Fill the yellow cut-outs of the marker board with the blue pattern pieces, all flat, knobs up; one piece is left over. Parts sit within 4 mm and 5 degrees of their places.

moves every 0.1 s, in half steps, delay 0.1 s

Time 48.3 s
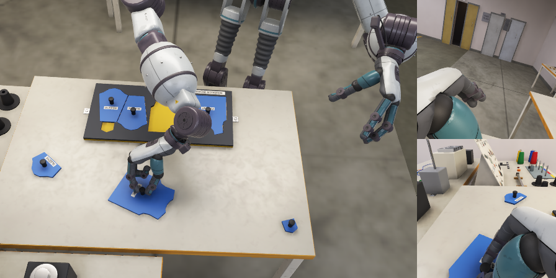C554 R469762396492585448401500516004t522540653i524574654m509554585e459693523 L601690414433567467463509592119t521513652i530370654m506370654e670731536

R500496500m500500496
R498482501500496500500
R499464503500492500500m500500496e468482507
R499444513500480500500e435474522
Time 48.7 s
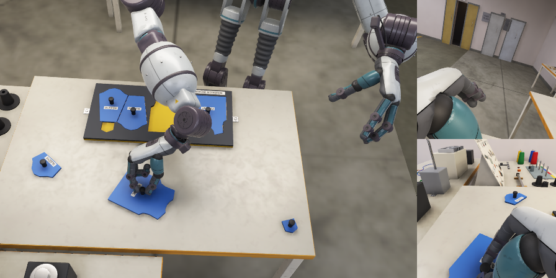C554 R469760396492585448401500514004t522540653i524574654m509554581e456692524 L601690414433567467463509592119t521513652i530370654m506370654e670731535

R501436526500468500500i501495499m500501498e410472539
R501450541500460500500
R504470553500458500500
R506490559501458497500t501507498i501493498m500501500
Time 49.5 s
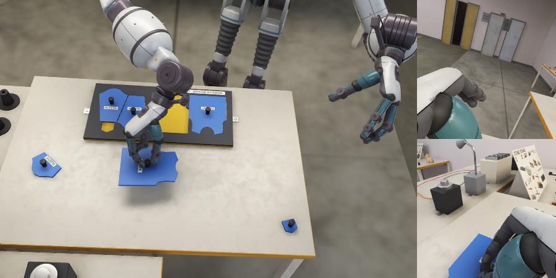C554 R472748414519585450407499463004t522541653i524574655m509556579e422685548 L601690414433567467463509593119t521513652i530370654m506370654e669731536

R508500558502458499500e440482563
R507500556499458498500e445480564
R507500556499458498500e449476564
R508500558501458497500e452474560
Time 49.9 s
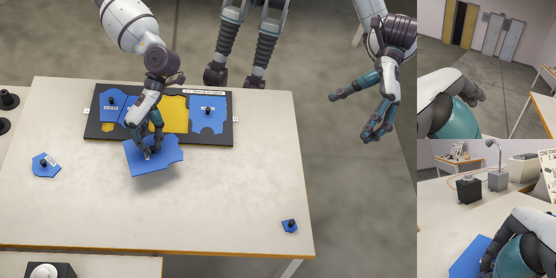C554 R474748426533585458422499438004t522541653i524574655m509556579e411682561 L601690414433567467463509592119t521513652i530370654m506370654e669731536

R508498558501458497500e456470554
R508500558499458498500e459468551
R509500555499458498500
R509500555502458499500
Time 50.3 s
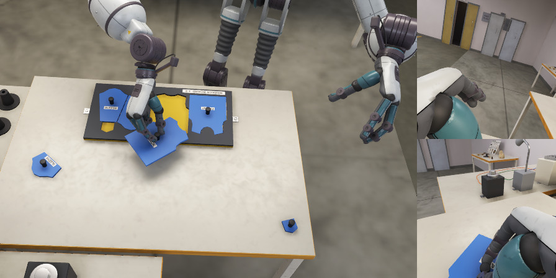C554 R477748439543585469443499418004t522541653i524574655m509556579e403675571 L601690414433567467463509592119t521513652i530370654m506370654e670731536

R509498555502458499500
R511498554501458497500e476444524
R511500554501456497500e480434513
R511498554499456498500e483422501
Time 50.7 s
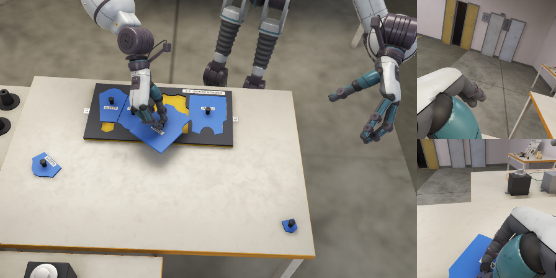C554 R479748451551585484470500405004t522541653i524574655m509556579e398665576 L601690414433567467463509592119t521513652i530370654m506370654e669731536

R510500552502460499500e488412488
R509500540502470499500e496418480
R507498525501478497500e504430474
R505502522502482499500e508434468
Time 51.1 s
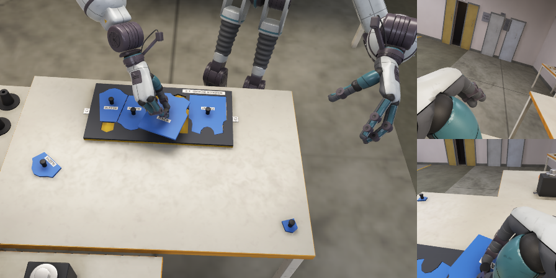C554 R481748461553585497494500400004t522541653i524574655m509556579e396650574 L601690414433567467463509592119t521513652i530370654m506370654e669731536

R504504520502484499500e511434465
R504502520500484500500e513436466
R505504515500484500500e505484491
R503512516501482502500e492550526
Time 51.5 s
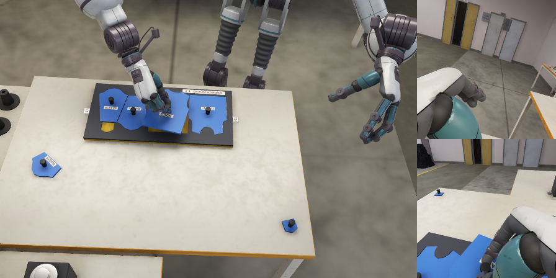C554 R482749465553585503506499400004t522541653i524574655m509556579e398640569 L601690414433567467463509592119t521513652i530370654m506370654e669731535

R504522520502480499500e486586539
R501518517501478497500e491578534
R502516510499482498500e499560522
R501516506500486500500
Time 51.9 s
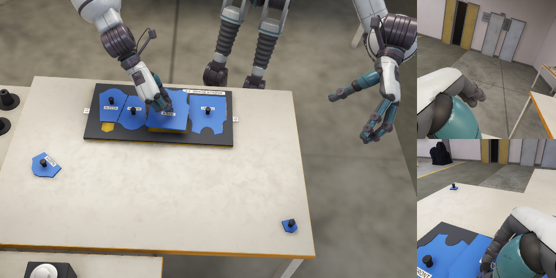C554 R482753469553584511520500402004t522541653i524574655m509556579e396656576 L600690414434567467463509592119t521513652i530370654m506370654e669731536

R502514504500492500500
hold
hold
hold
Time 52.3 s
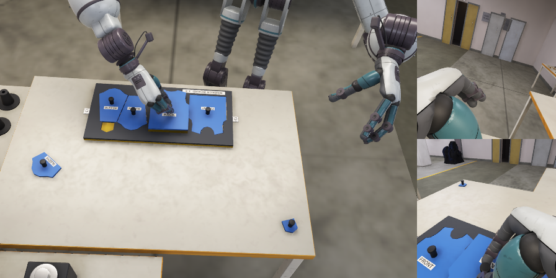C554 R483755469552584513525500403004t522541653i524574655m509556579e397659576 L601690414433567467463509592119t521513652i530370654m506370654e669731536

R501506502504502498500
R501512502507502497500
R500514500
R499512498
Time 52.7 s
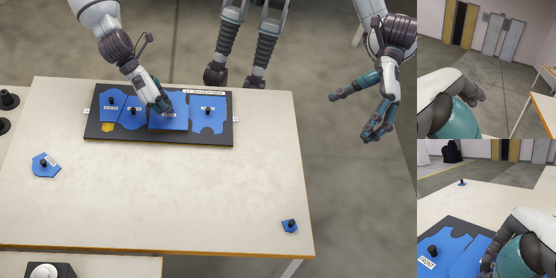C554 R483757470553583516524503403004t522541653i524574655m509556579e397661576 L601690414434567467463509592119t521513652i530370654m506370654e669731536

R497508497
R495506498
R497502497499500503500
R499502498500500504500
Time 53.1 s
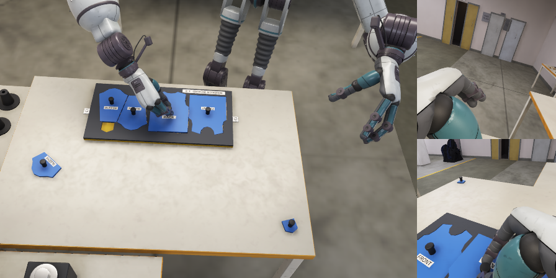C554 R482758469553583516524503403004t522541653i524574655m509556579e398662575 L601690414433567467463509592119t521513652i530370654m506370654e669731536

R501502497
R504504498499500503500
R502504499496500502500
R500504500496500500500
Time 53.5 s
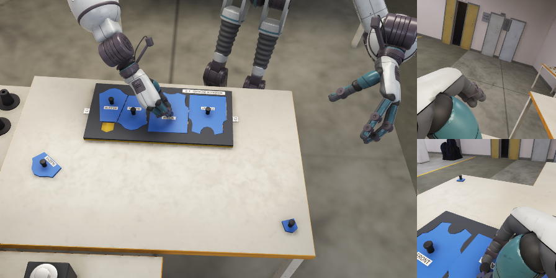C554 R482759469551585515524503403004t522540653i524574654m509556579e398661574 L601690414433567467463509592119t521513652i530370654m506370654e669731536

R499504503496502500500
R501504502496502500500
hold
hold
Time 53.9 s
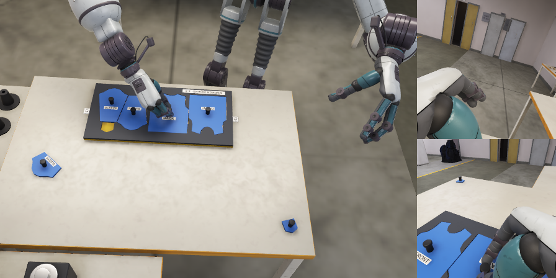C554 R483760469551585512523500403004t522540653i524574654m509556579e397662576 L601690414433567467463509592119t521513652i530370654m506370654e669731536

hold
R500502500t501505499i500495499
R500504500t500502500i500498500
R500502500t500499500i500501500
hold
Rt500499500i500501500
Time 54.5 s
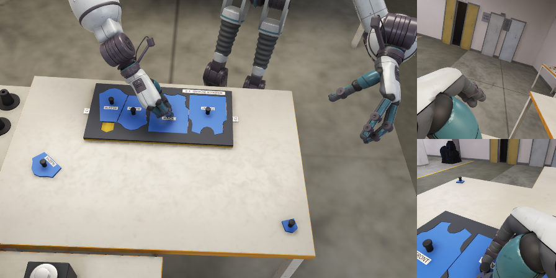C554 R483760469552585512523500403006t522539653i524575655m509556579e398662576 L601690414433567467463509592119t521513652i530370654m506370654e669731536

R500498500t500499500i500501500
R498496501t500497500i500503500
R493492499t500493500i499507500m500498503
R481482497t500494500i499507500m500499504
R470472496i499506500m500500507
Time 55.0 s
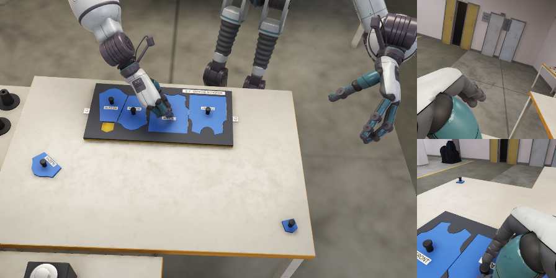C554 R482759469551585512523499403013t521534653i524580655m509555580e397661577 L601690414433567467463509592119t521513652i530370654m506370654e669731536

R461466495m500500508
R461466495m499500508e490488517
R474480496m499500503
R492492497m500500503
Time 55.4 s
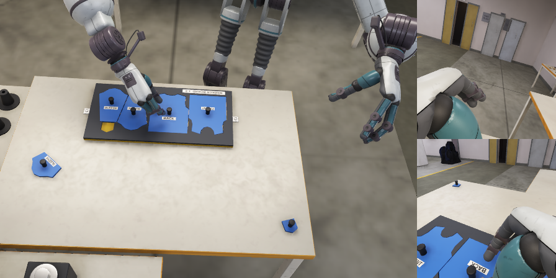C554 R474753468551585512523499403017t521532653i523584655m509555590e395659581 L601690414433567467463509592119t521513652i530370654m506370654e669731536

hold
hold
R511492491500504500500m500500502
R522482481500510500500
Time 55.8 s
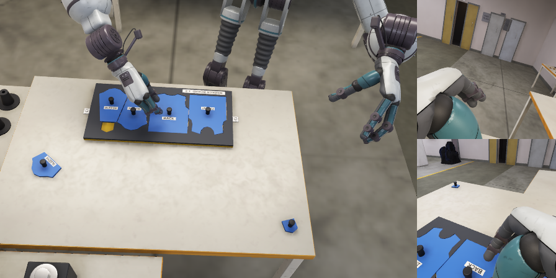C554 R474752468551585512523500403017t521532653i523584655m509554592e395659580 L601690414433567467463509592119t521513652i530370654m506370654e670731536

R544472461500516500500
R558472448500520500500e528410414
R553478452500516500500e535404410
R538490466501512502500e537416425
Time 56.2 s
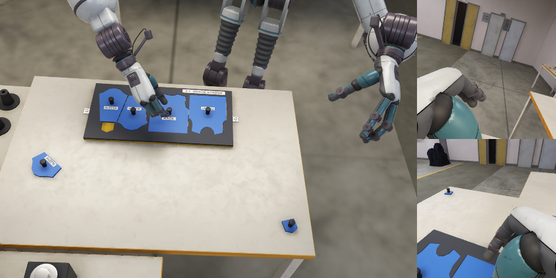C554 R483747459553585506512499401017t521532653i523584655m509554593e400644565 L601690414434567467463509592119t521513652i530370654m506370654e670731535

R526498475501508502500e537432436
R527498482500506500500e519488468
R523496479500508500500e496550506
R520500476500510500500e491572515
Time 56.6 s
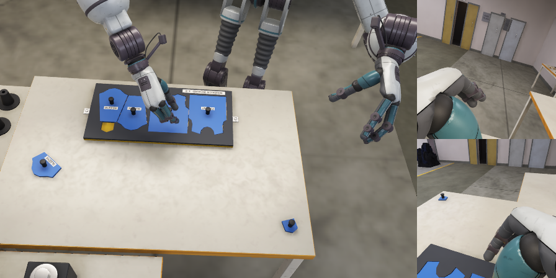C554 R490746454553585504506500400017t521532653i523584655m509554593e404641559 L601690414433567467463509592119t521513652i530370654m506370654e669731536

R536496458498514501500e505576498
R561498440498518501500
R578500429500522500500
R581500425499524498500
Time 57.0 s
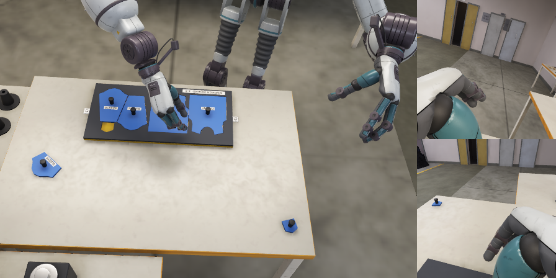C554 R500746445553585498496500400017t521532653i523584655m509554593e408657554 L600690414434567467463509592119t521513652i530370654m506370654e670731535

R582500427497524499500e556580449
R581500430498524501500e563568444
R581500430498524501500e570558441
R583502431498524501500e576554438
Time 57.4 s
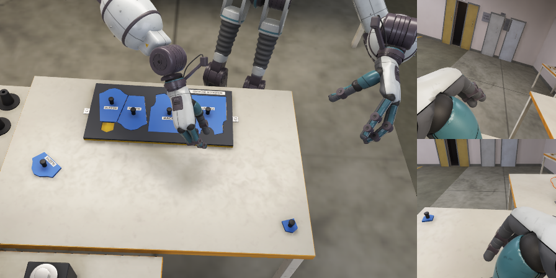C554 R516745429552585489479501402017t521532653i523584655m509554593e420671543 L601690414434567467463509592119t521513652i530370654m506370654e669731536

R582502429497524499500e582546438
R583504431500524500500e588542437
R582500429498524501500e594534437
R583502431498524501500e602530438
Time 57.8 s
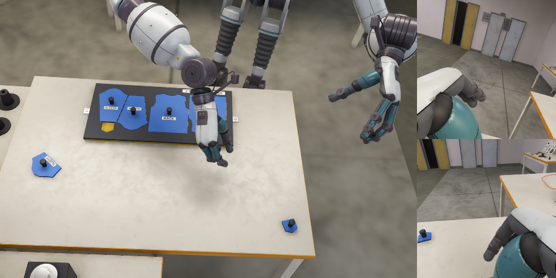C554 R533745414550584481463501407017t521532653i523584655m509554593e438679529 L601690414434567467463509592119t521513652i530370654m506370654e670731535

R583502431498524501500e608524442
R585500430500524500500e615518443
R585504430500524500500e623516446
R585512430498524501500e630514452
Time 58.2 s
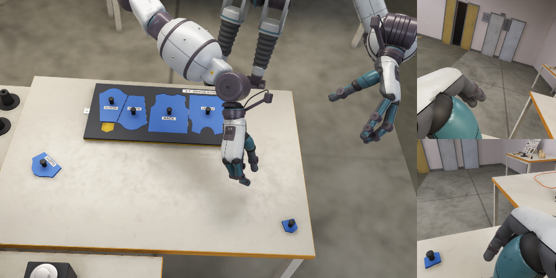C554 R550745398547584473448501415017t521532653i523584655m509554593e462682517 L601690414434567467463509592119t521513652i530370654m506370654e670731536

R581524431498524501500e637516459
R575540437498524501500e646518469
R560544452498520501500e626518479
R542534471499516503500
